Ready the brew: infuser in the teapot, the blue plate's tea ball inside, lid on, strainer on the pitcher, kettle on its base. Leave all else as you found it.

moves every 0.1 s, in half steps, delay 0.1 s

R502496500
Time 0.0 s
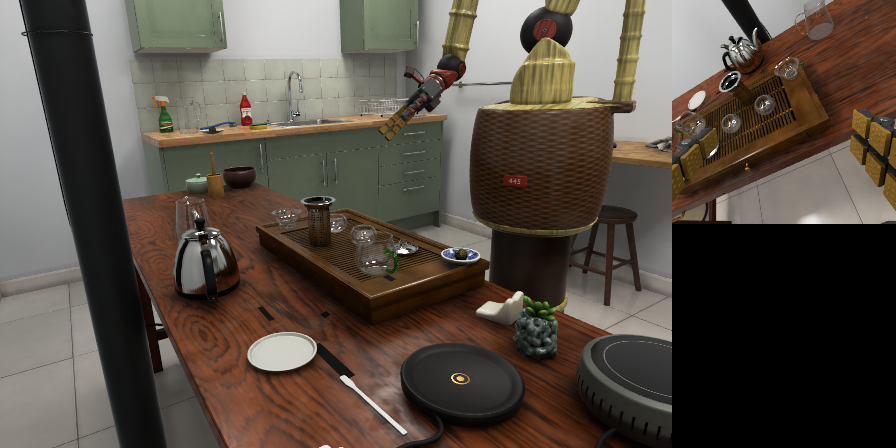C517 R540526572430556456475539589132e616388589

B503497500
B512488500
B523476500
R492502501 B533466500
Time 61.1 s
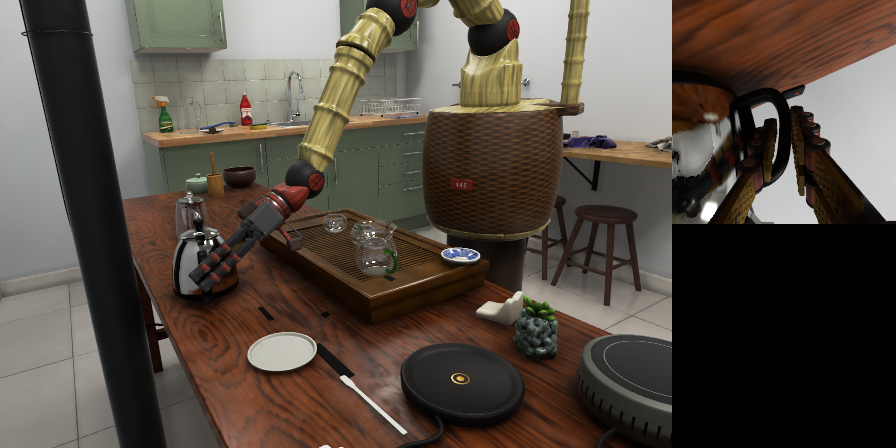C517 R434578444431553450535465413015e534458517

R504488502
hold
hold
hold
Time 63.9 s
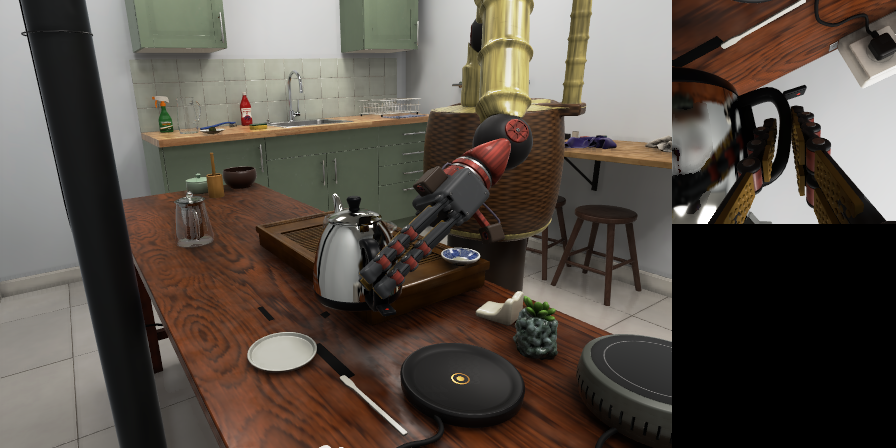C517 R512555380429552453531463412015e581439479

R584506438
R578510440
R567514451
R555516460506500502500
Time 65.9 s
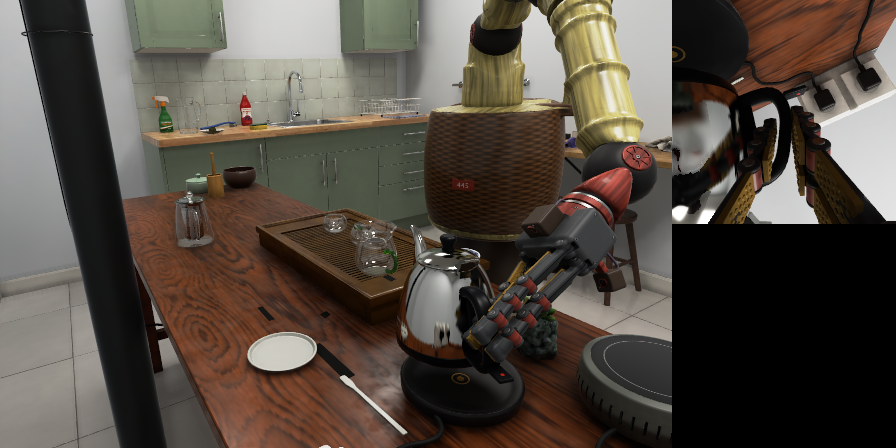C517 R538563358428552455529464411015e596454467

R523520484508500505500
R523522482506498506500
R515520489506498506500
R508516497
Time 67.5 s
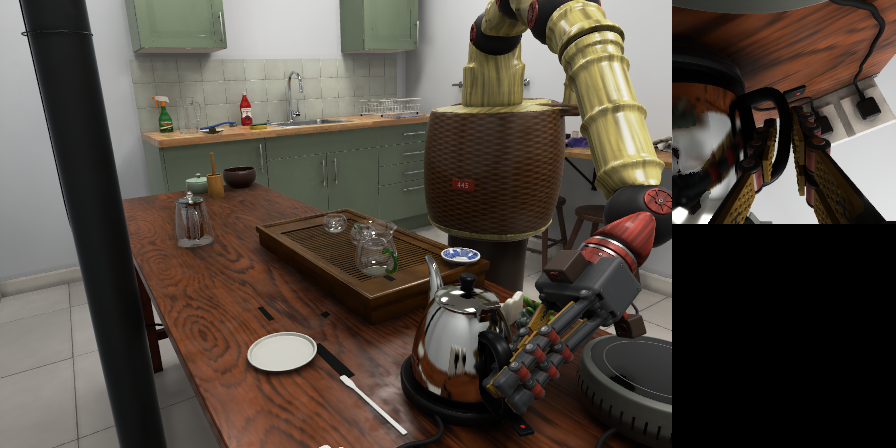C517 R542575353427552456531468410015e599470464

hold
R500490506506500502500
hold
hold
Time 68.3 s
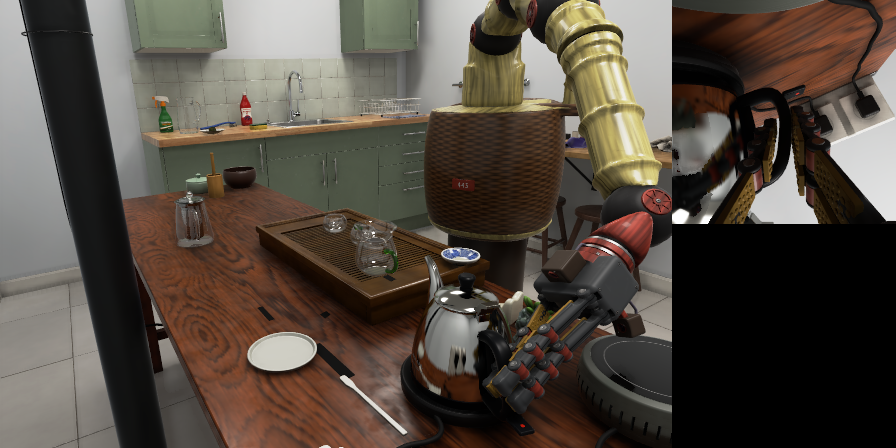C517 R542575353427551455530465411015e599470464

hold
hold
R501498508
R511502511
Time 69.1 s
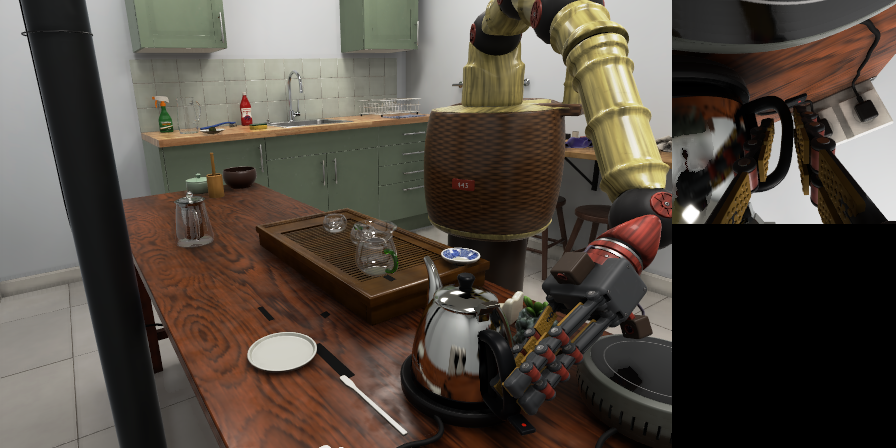C517 R546577355427551455531466411022e602469464

R552450520
R552428518
R554416518500502500540
R552412518500502500540
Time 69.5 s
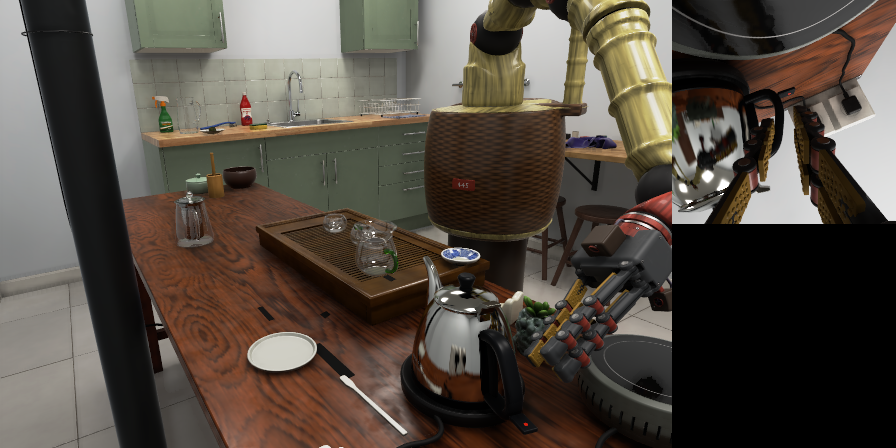C517 R557568358427551455531466411021e608458465

R549420516502502500540
R535438513502502500540
R525458510500502500540
R509478507500502500538
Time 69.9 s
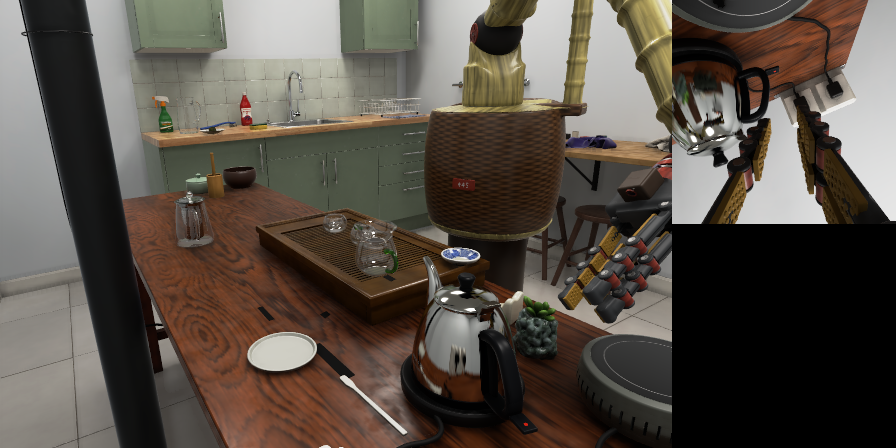C517 R567553361427551455531466411032e613444468

R502490504
hold
hold
hold
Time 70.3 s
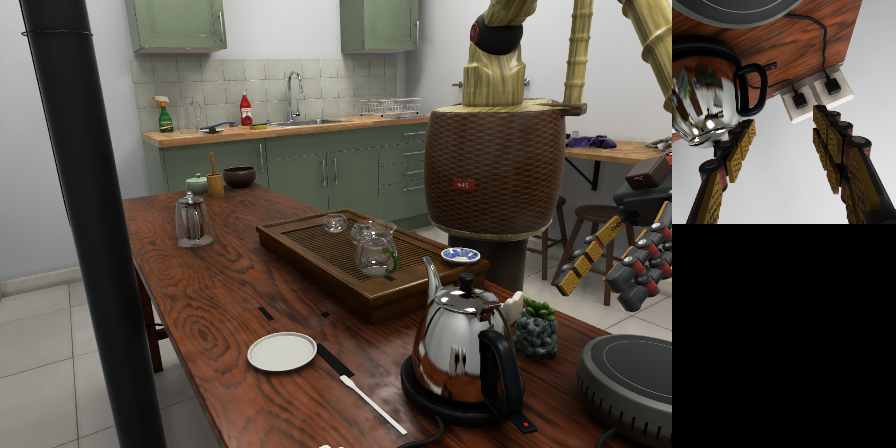C517 R568551362426551456530466411067e614442469

hold
hold
hold
hold
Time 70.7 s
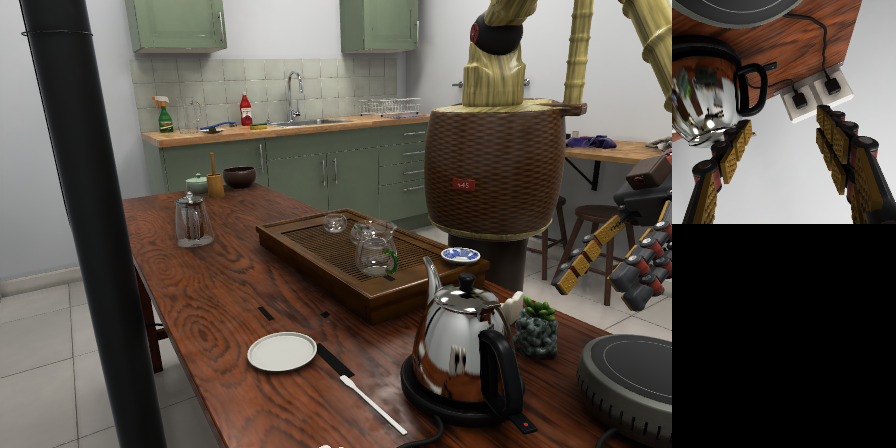C517 R569550362426551456530466411070e614442469

hold
hold
hold
hold
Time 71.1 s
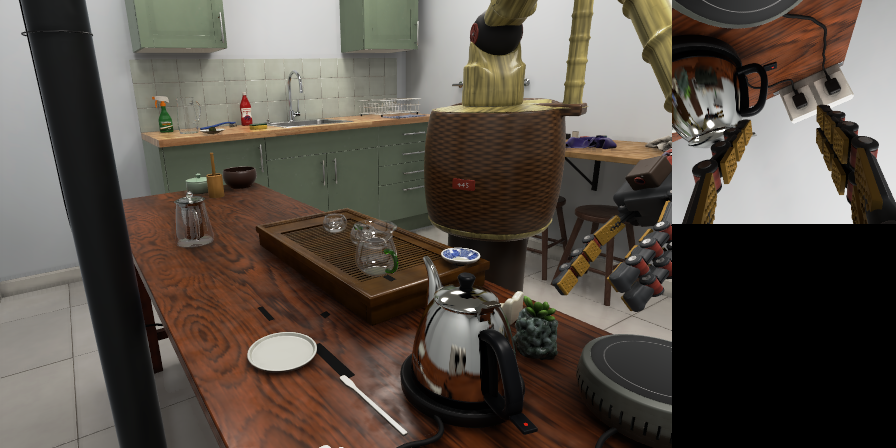C517 R568551362426551456530466411070e614442469

done
